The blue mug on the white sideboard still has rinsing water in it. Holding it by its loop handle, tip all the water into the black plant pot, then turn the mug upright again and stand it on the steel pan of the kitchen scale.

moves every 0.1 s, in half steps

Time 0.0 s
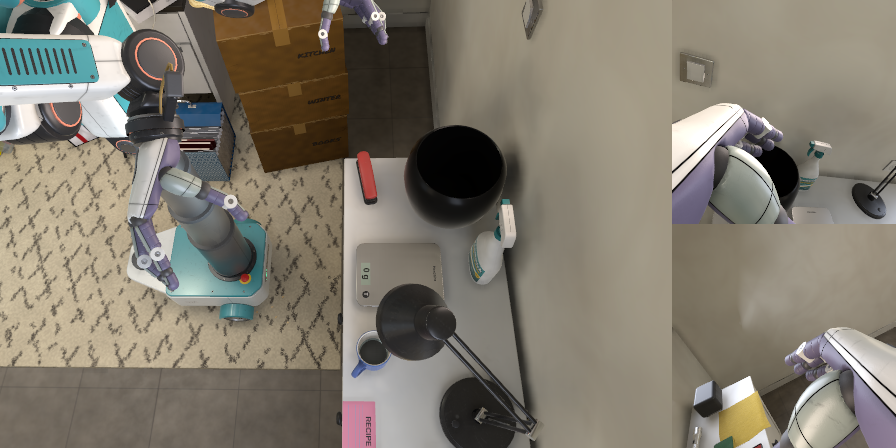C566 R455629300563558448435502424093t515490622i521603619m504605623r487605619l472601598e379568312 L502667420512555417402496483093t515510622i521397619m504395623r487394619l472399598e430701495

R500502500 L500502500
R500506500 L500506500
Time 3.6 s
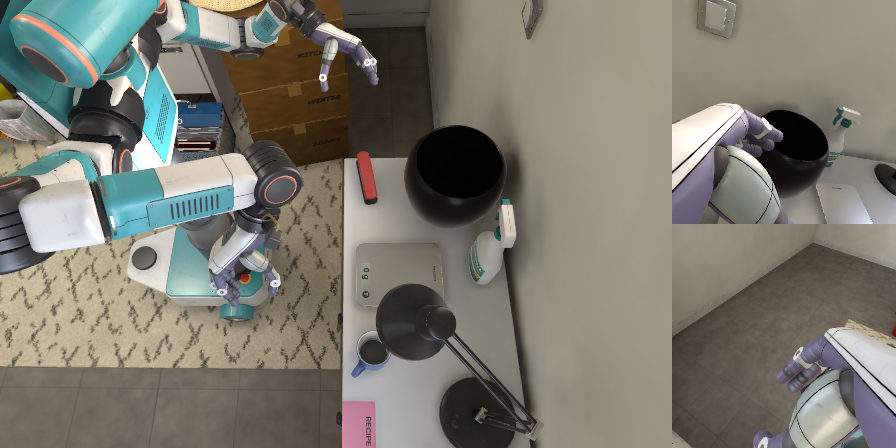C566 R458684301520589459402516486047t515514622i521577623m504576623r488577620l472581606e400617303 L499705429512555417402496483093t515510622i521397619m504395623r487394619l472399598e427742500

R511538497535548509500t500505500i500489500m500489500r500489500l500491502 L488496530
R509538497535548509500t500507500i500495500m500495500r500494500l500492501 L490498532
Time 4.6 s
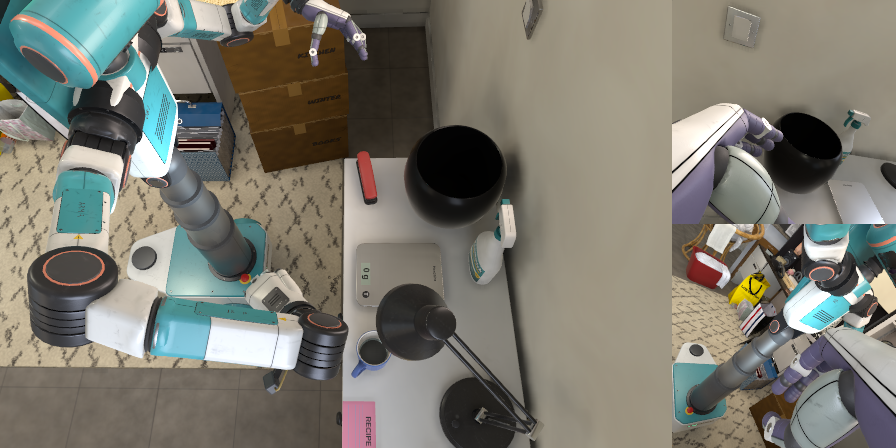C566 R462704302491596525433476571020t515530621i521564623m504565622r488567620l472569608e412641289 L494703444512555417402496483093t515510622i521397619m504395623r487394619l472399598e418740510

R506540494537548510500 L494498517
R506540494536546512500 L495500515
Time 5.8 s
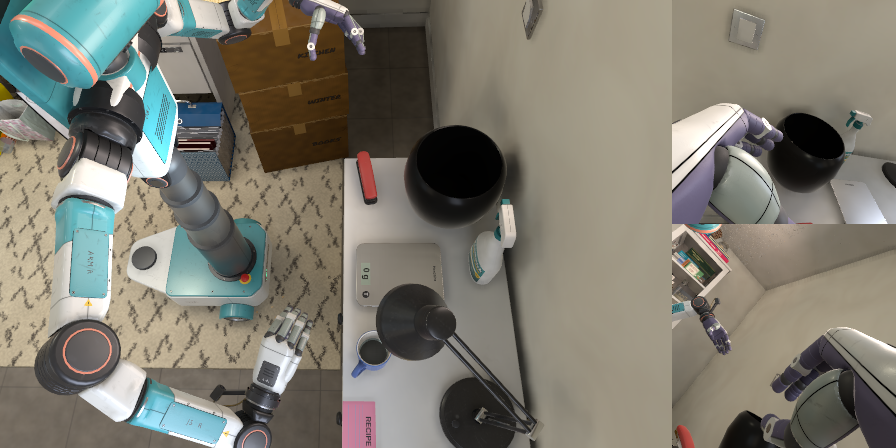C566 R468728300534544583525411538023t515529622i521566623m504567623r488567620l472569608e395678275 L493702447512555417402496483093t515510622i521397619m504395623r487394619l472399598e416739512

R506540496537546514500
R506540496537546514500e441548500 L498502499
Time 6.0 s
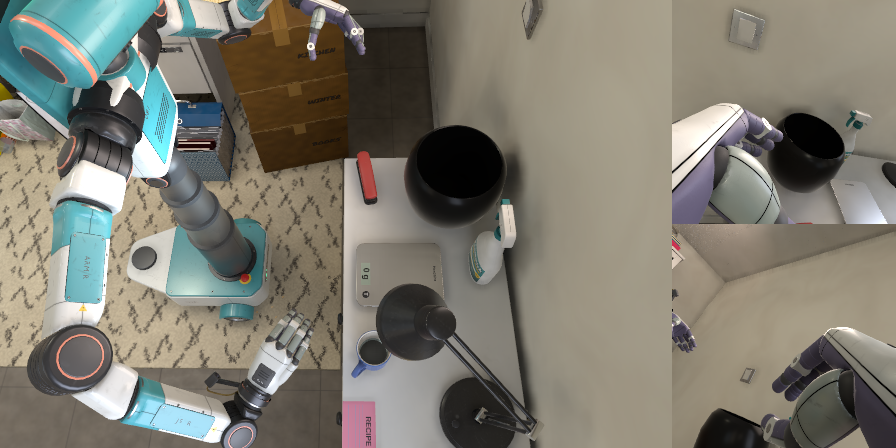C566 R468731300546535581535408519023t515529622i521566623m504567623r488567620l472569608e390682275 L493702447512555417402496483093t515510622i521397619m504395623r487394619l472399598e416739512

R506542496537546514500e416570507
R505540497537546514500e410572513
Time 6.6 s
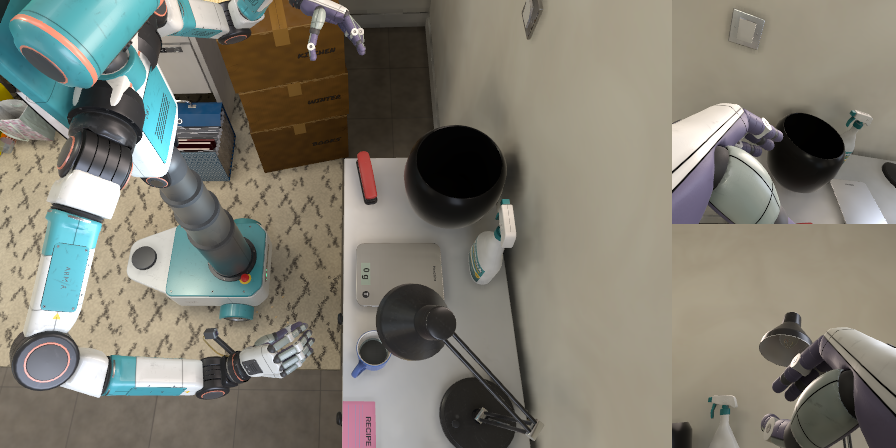C566 R471741298580516558546421459023t515529622i521566623m504567623r488567620l472569608e365702280 L493702447512555417402496483093t515510622i521397619m504395623r487394619l472399598e416739512

R499530497536544518500
R499528496538546520500e433554544
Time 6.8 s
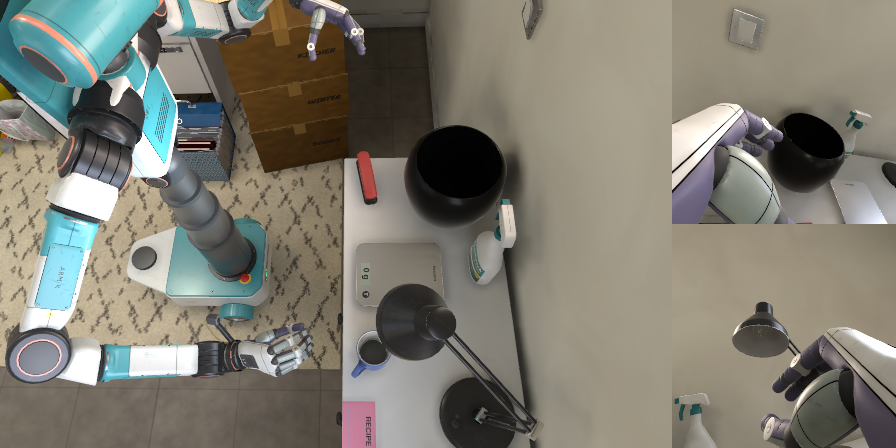C566 R471744297588515545542431441023t515529622i521566623m504567623r488567620l472569608e358709284 L493702447512555417402496483093t515510622i521397619m504395623r487394619l472399598e416739512

R499528496538546520500e437560553
R499528496538544520500e444570564
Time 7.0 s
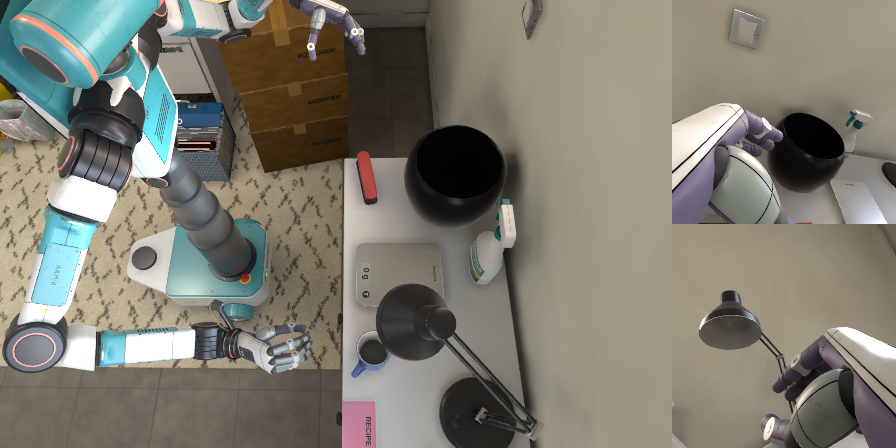C566 R472747296593516532535444425023t515529622i521566623m504567623r488567620l472569608e351715290 L493702447512555417402496483093t515510622i521397619m504395623r487394619l472399598e416739512

R501528496538542520500e455570568
R501528496539542521500e475556553
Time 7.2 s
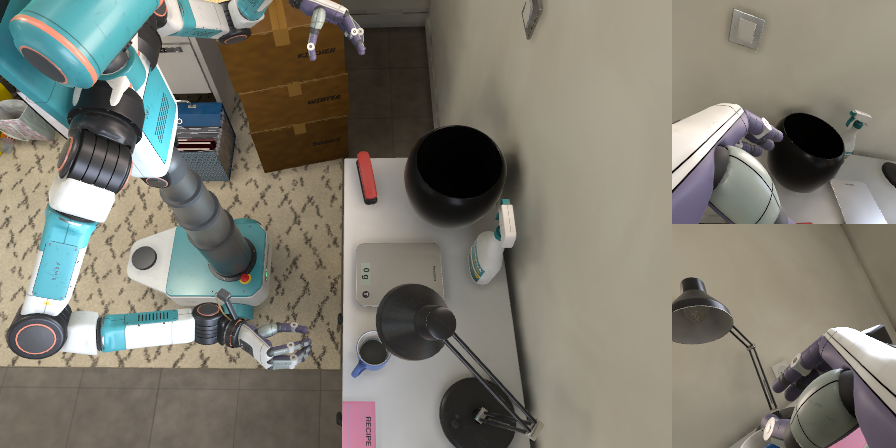C566 R472750295596520520526459413023t515529622i521566623m504567623r488567620l472569608e346723297 L493702447512555417402496483093t515510622i521397619m504395623r487394619l472399598e416739512

R502526494539542521500e497536528
R502528492539540523500
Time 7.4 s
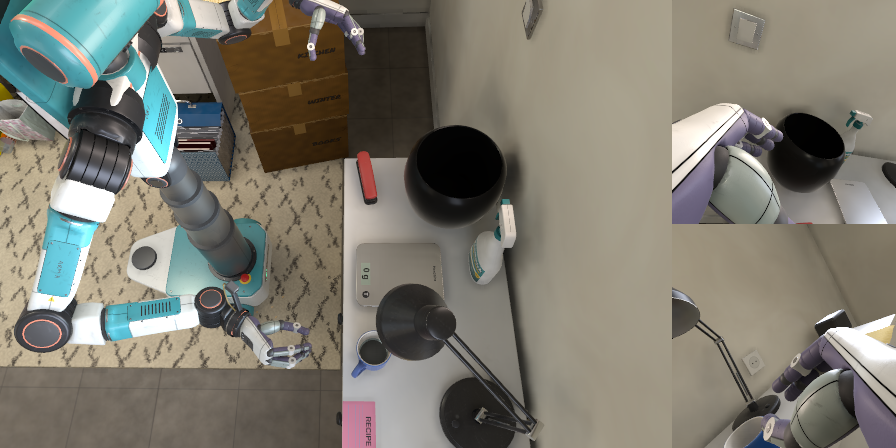C566 R472753294597525508514474404023t515529622i521566623m504567623r488567620l472569608e346728301 L493702447512555417402496483093t515510622i521397619m504395623r487394619l472399598e416739512

R502526492537532522500
R500524494532524519500
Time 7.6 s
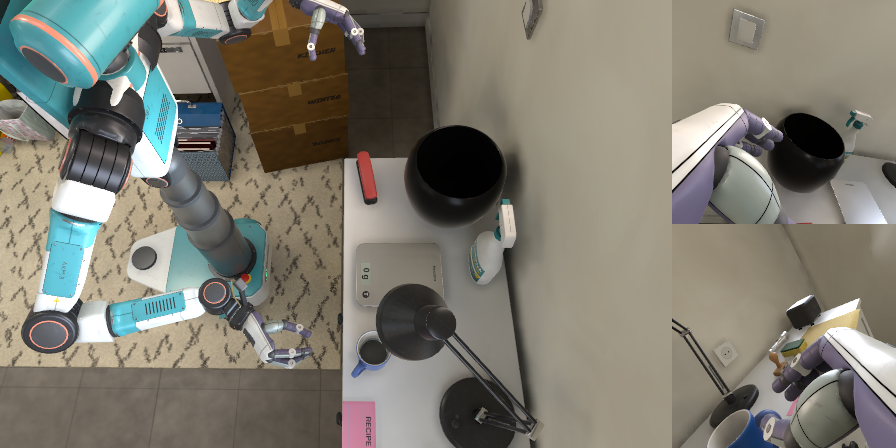C566 R472755293595532501505489401023t515529622i521566623m504567623r488567620l472569608e348730301 L493702447512555417402496483093t515510622i521397619m504395623r487394619l472399598e416739512

R500518494525518514500
R501512496518512508500
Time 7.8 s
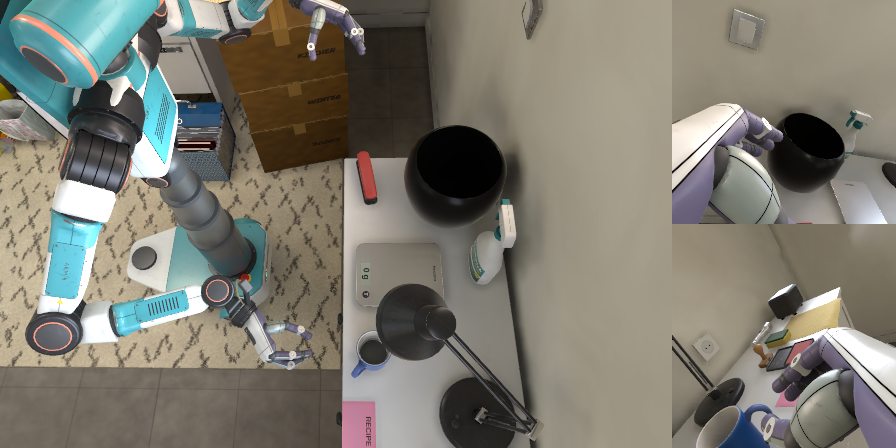C566 R472757293593536499499497400023t515529622i521566623m504567623r488567620l472569608e350730300 L493702447512555417402496483093t515510622i521397619m504395623r487394619l472399598e416739512

R501508498509506505500
R500504500504502501500
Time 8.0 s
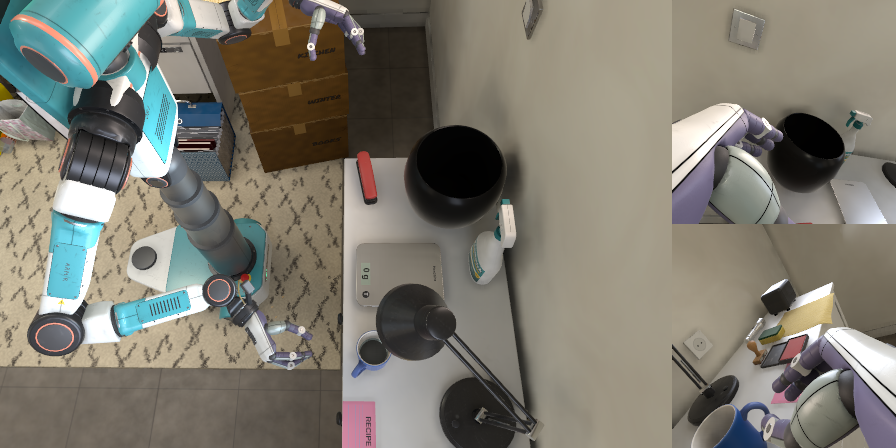C566 R472758292593538498498500400023t515529622i521566623m504567623r488567620l472569608e351730300 L493702447512555417402496483093t515510622i521397619m504395623r487394619l472399598e416739512

R500502500
R500502500500500500500
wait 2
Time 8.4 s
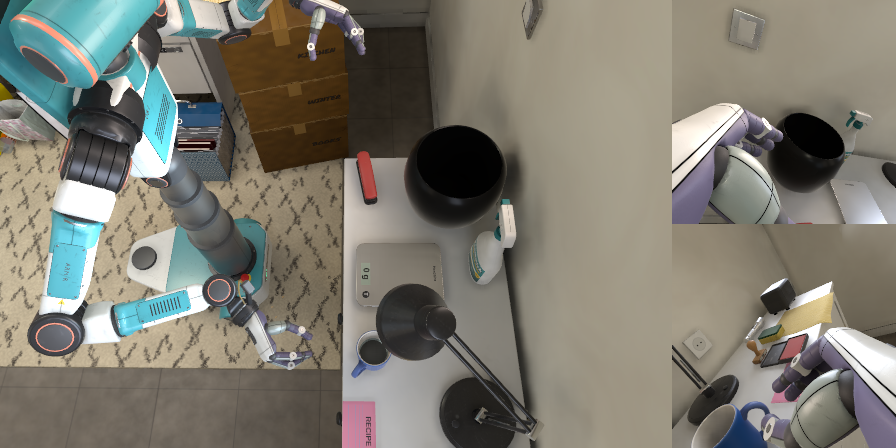C566 R472758293593538498498500400023t515529622i521566623m504567623r488567620l472569608e351730300 L493702447512555417402496483093t515510622i521397619m504395623r487394619l472399598e416739512

hold
L497504501
R498504499
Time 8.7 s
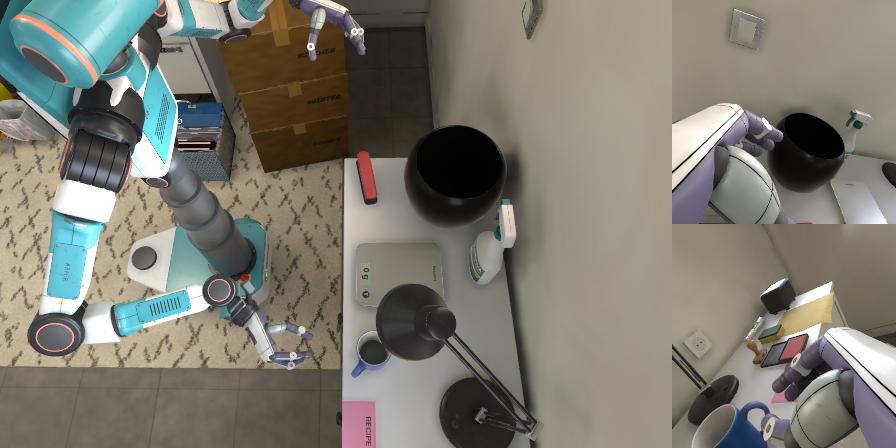C566 R472758293593537498498500400023t515529622i521566623m504567623r488567620l472569608e351730300 L493702447512555417402496483093t515510622i521397619m504395623r487394619l472399598e416739512

L500502500
hold
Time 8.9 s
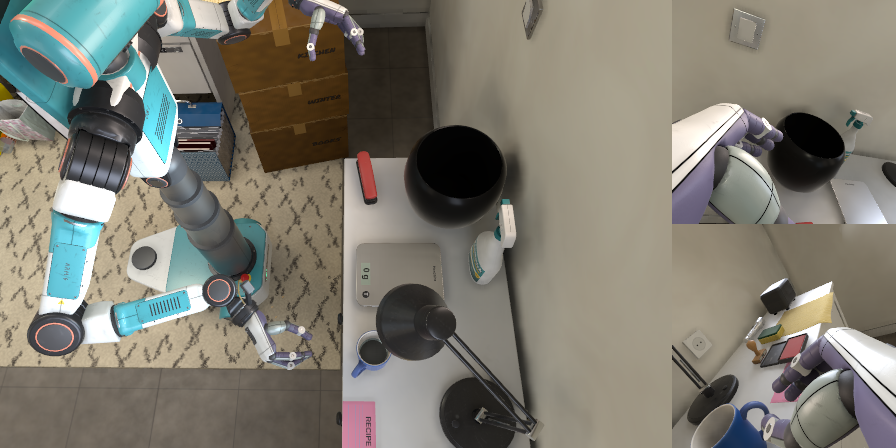C566 R472758292593537498498500400023t515529622i521566623m504567623r488567620l472569608e351730300 L493702447512555417402496483093t515510622i521397619m504395623r487394619l472399598e416739512

hold
R506512494499506496500
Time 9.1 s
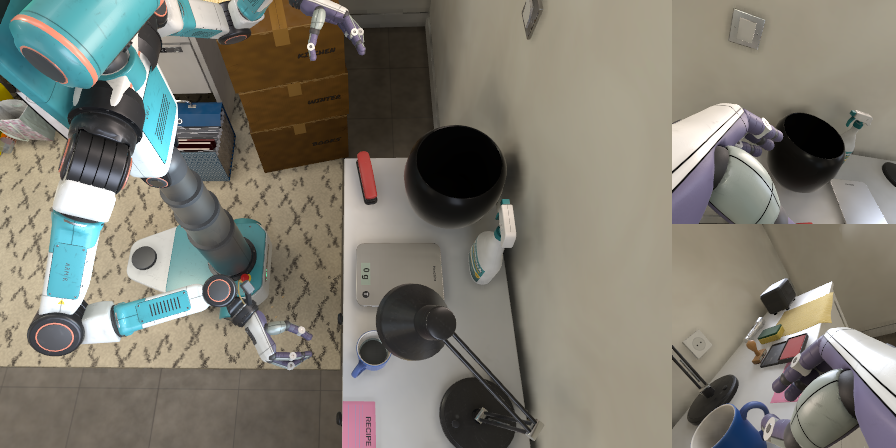C566 R472758292593537498498500400023t515529622i521566623m504567623r488567620l472569608e351730300 L493702447512555417402496483093t515510622i521397619m504395623r487394619l472399598e416739512

R514526490499512491500
R519538485497518489500
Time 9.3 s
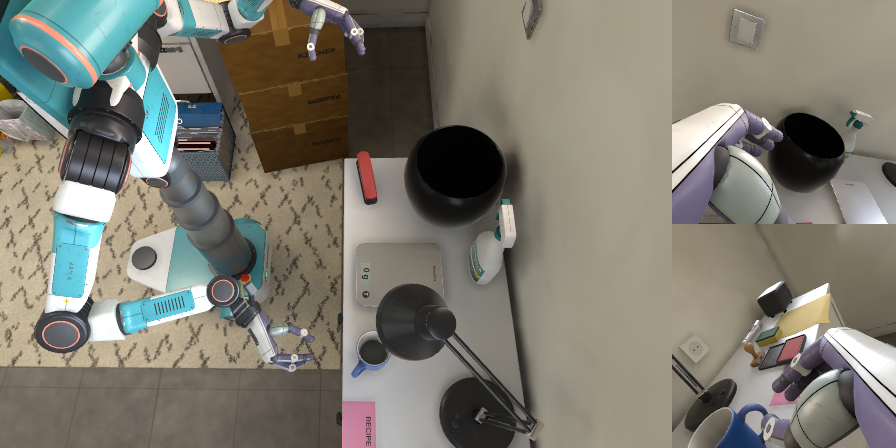C566 R474760291594534494493500400023t515529622i521566623m504567623r488567620l472569608e353735303 L493702447512555417402496483093t515510622i521397619m504395623r487394619l472399598e416739512

R523544482496522486500
R530550480497524482500
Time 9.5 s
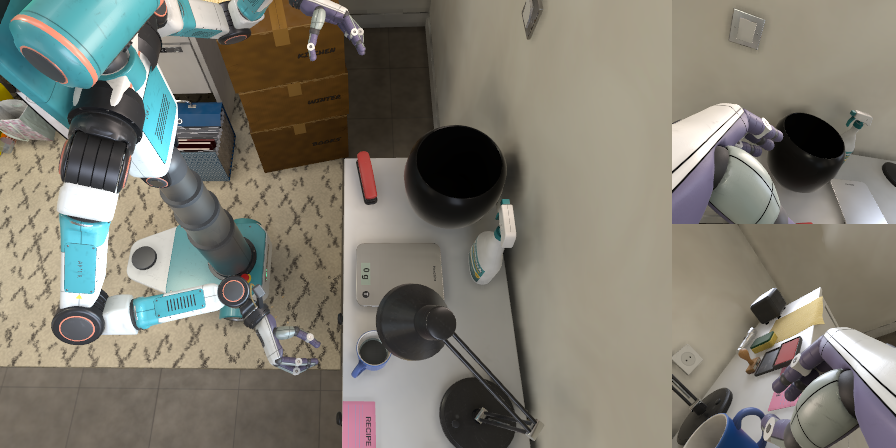C566 R476764289595529486485499401023t515529622i521566623m504567623r488567620l472569608e356742309 L493702447512555417402496483093t515510622i521397619m504395623r487394619l472399598e416739512

R534554479498526480500
R535548482497526482500
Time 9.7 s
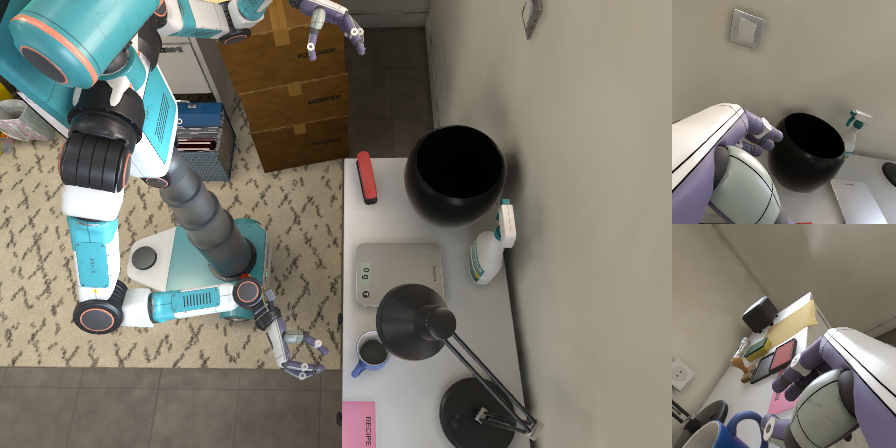C566 R480770286595522476476500403023t515529622i521566623m504567623r488567620l472569608e363749316 L493702447512555417402496483093t515510622i521397619m504395623r487394619l472399598e416739512

R534540486496522486500
R531532487497514491500
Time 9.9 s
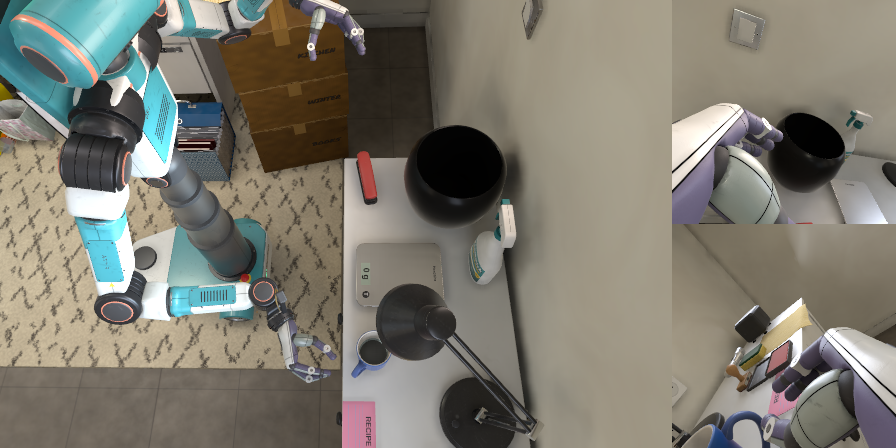C566 R484774284593516468467500405023t515529622i521566623m504567623r488567620l472569608e370754321 L493702447512555417402496483093t515510622i521397619m504395623r487394619l472399598e416739512

R525524487499508496500
R514514494501504498500
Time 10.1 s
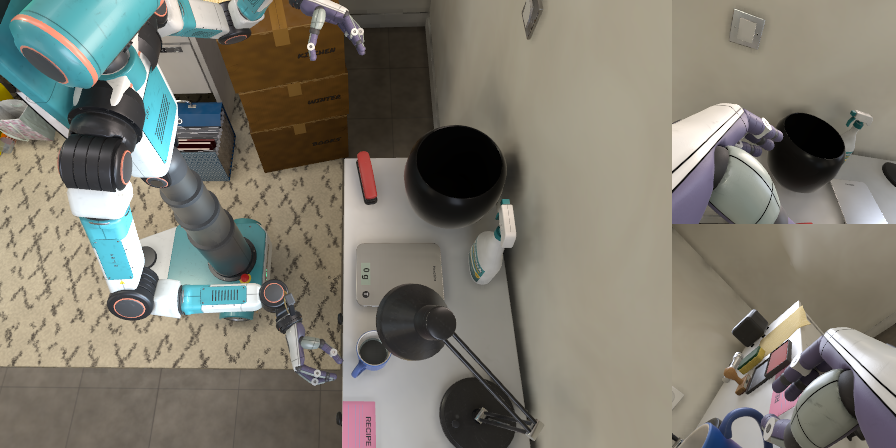C566 R487776283592514465464500407023t515529622i521566623m504567623r488567620l472569608e374756323 L493702447512555417402496483093t515510622i521397619m504395623r487394619l472399598e416739512

hold
hold
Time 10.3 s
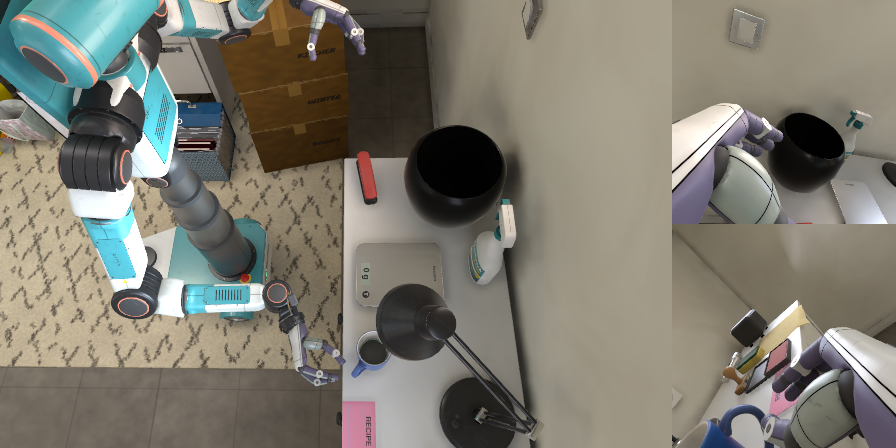C566 R488777283592514464464500407023t515529622i521566623m504567623r488567620l472569608e375756324 L493702447512555417402496483093t515510622i521397619m504395623r487394619l472399598e416739512

hold
hold
hold
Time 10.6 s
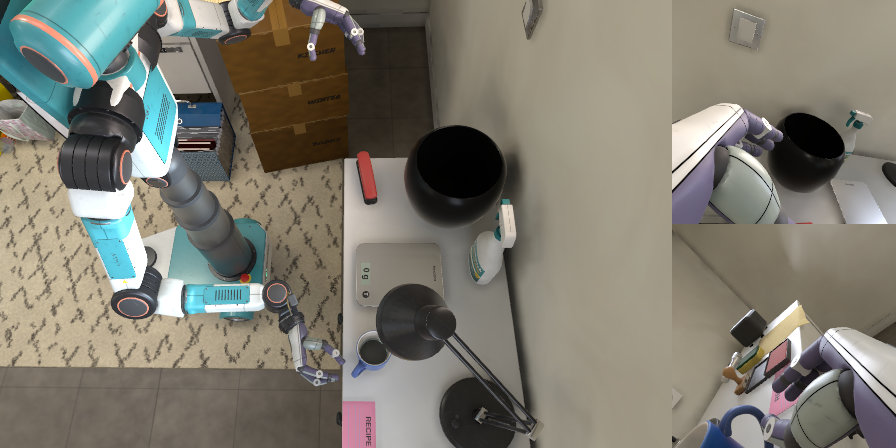C566 R488777283592514464464500407023t515529622i521566623m504567623r488567620l472569608e375756324 L493702447512555417402496483093t515510622i521397619m504395623r487394619l472399598e416739512

R512502495
R524504491
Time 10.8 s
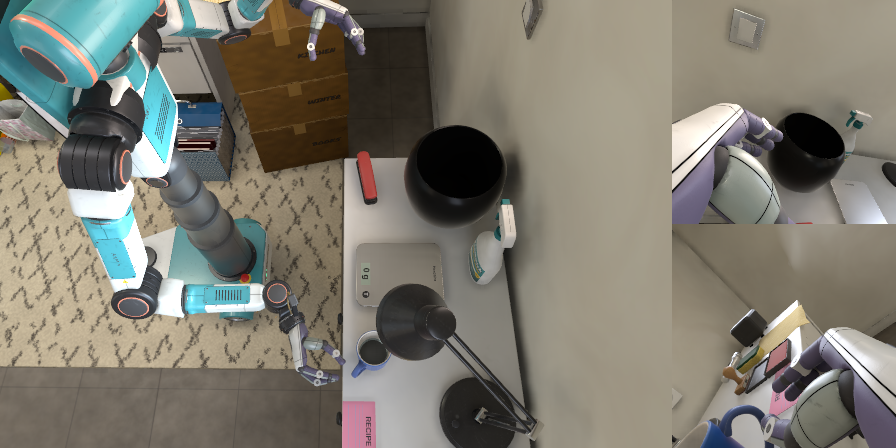C566 R489777282592514464464500407023t515529622i521566623m504567623r488567620l472569608e376756324 L493702447512555417402496483093t515510622i521397619m504395623r487394619l472399598e416739512

R528506490
R528506492
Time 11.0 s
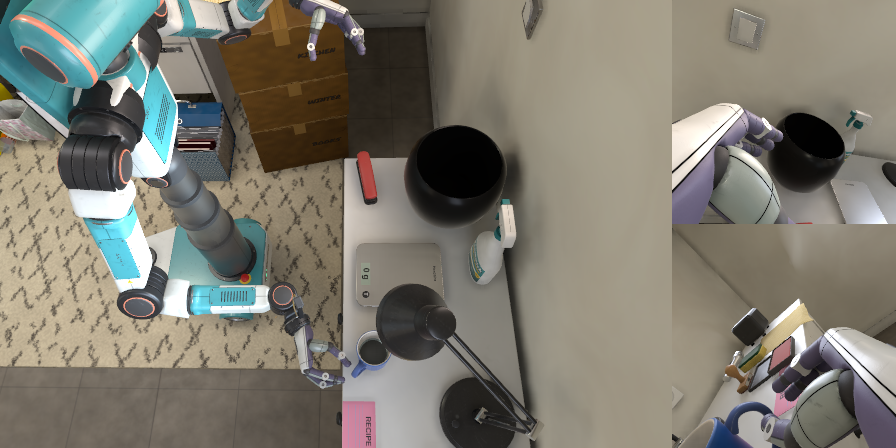C566 R492777281592514464464500407023t515529622i521566623m504567623r488567620l472569608e379756324 L493702447512555417402496483093t515510622i521397619m504395623r487394619l472399598e416739512

R528506492500502500500e529498495
R525506493
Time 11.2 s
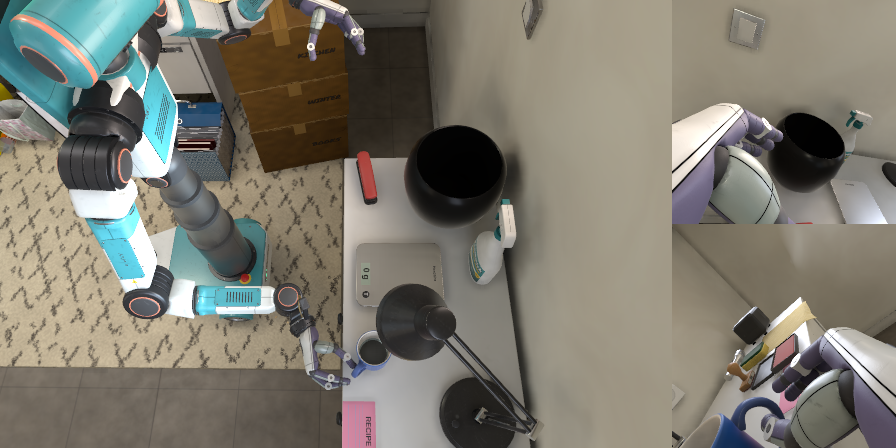C566 R495778280592514463463500407023t515529622i521566623m504567623r488567620l472569608e383756323 L493702447512555417402496483093t515510622i521397619m504395623r487394619l472399598e416739512

R514504494
hold
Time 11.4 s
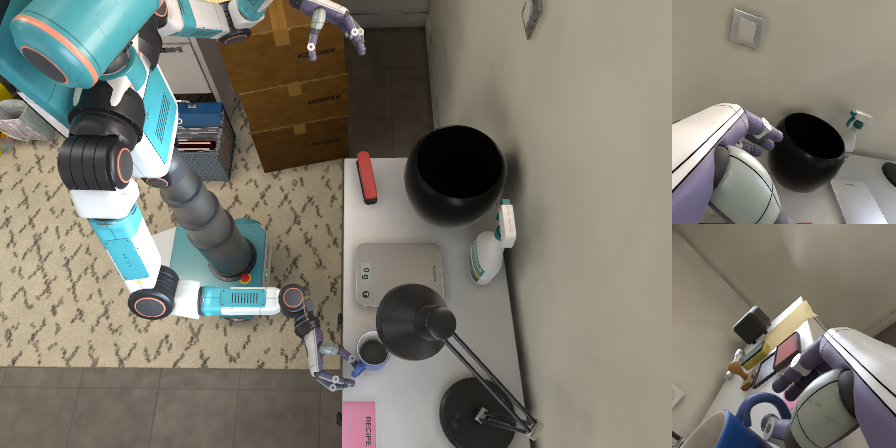C566 R497778280592514463463500407023t515529622i521566623m504567623r488567620l472569608e385756323 L493702447512555417402496483093t515510622i521397619m504395623r487394619l472399598e416739512

R500502500
hold
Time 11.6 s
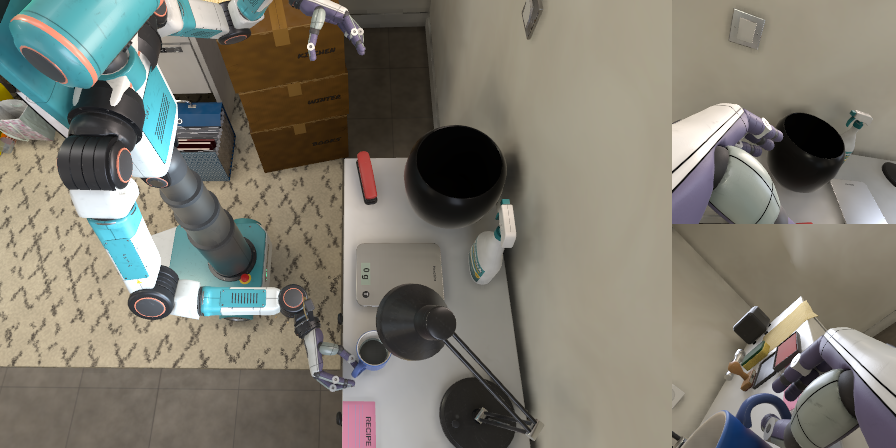C566 R497778280592514463463500407023t515529622i521566623m504567623r488567620l472569608e385756323 L493702447512555417402496483093t515510622i521397619m504395623r487394619l472399598e416739512

Rt500502500i500498500m500498500r500497500l500498500
Rt500506500i500495500m500495500r500494500l500495500
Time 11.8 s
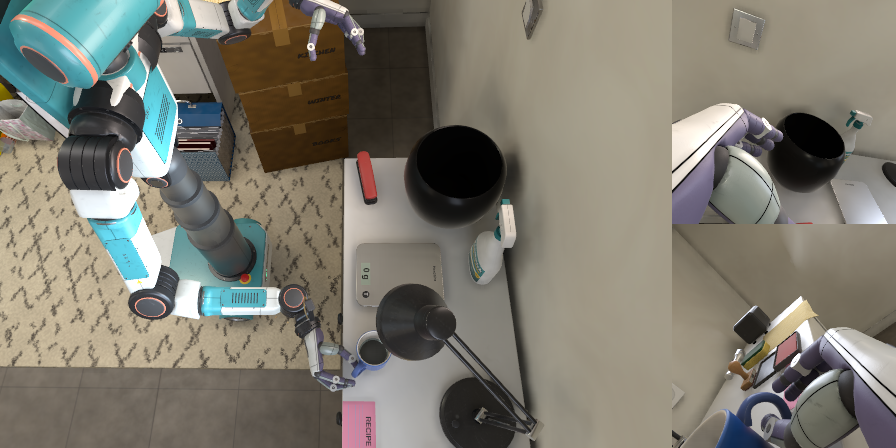C566 R497778280592514463463500407022t515529622i521565623m504566623r488567620l472568608e385756323 L493702447512555417402496483093t515510622i521397619m504395623r487394619l472399598e416739512

Ri500495499m500495500r500494500l500495500
Rt500505500i500495499m500495500r500494500l500495500
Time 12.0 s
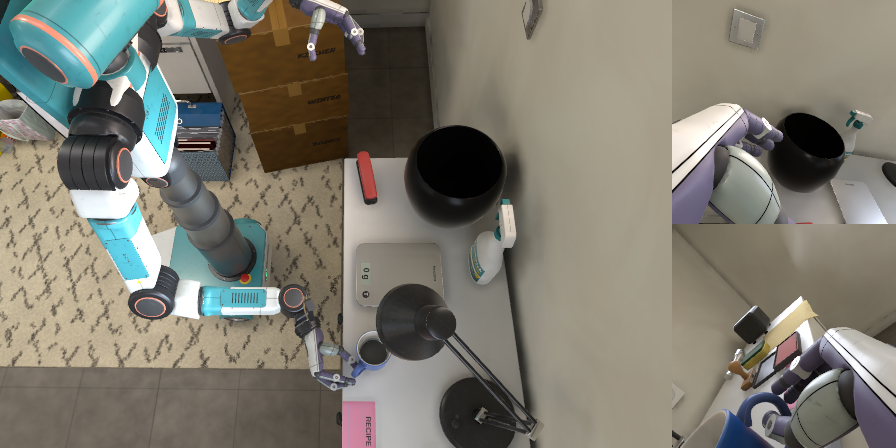C566 R497778280592514463463500407014t515533622i521562623m504563623r488562620l472565608e385756323 L493702447512555417402496483093t515510622i521397619m504395623r487394619l472399598e416739512

Rt500505500m500495500r500494500l500495500
Rt500504500i500499500m500495500r500494500l500495500
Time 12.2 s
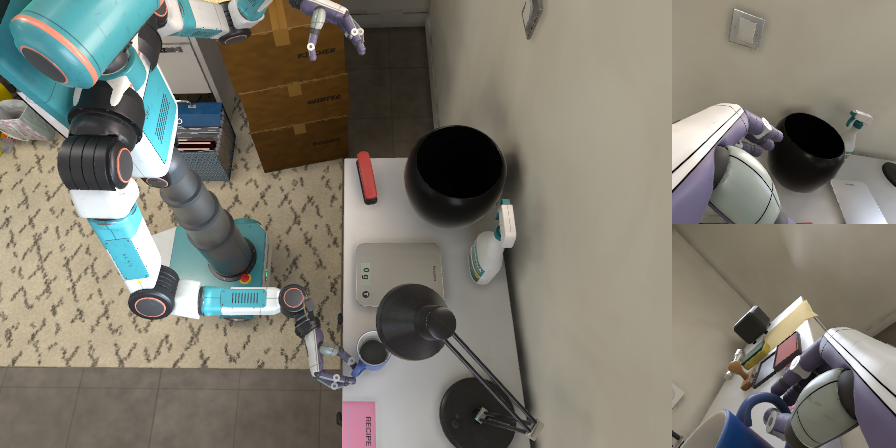C566 R497778280592514463463500407010t515535622i521560622m504560623r488559620l472562608e385756323 L493702447512555417402496483093t515510622i521397619m504395623r487394619l472399598e416739512

Rt500505500m500495500r500494500l500495500
Rt500500499m500495500r500495500l500495499
